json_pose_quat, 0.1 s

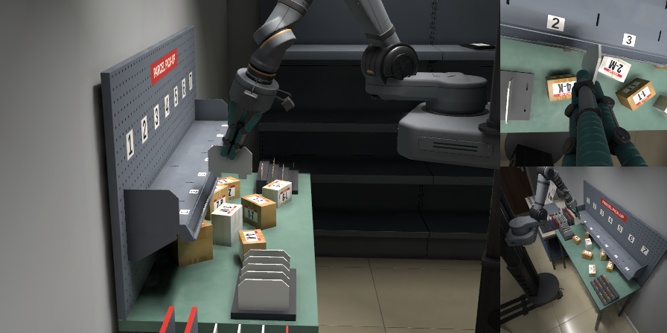R 528 258 290, 40 -2 -92, 89 -22 40, 7. Camera -175 1602 706, 42 -86 -29, -90 -43 -1
{"arm": {"position": [0.528, 0.258, 0.290], "rotation": [0.135, 0.765, 0.611, 0.154], "gripper": 0.007}}

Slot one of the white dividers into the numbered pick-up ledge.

{"arm": {"position": [0.586, 0.258, 0.307], "rotation": [0.102, 0.757, 0.626, 0.157], "gripper": 0.000}}
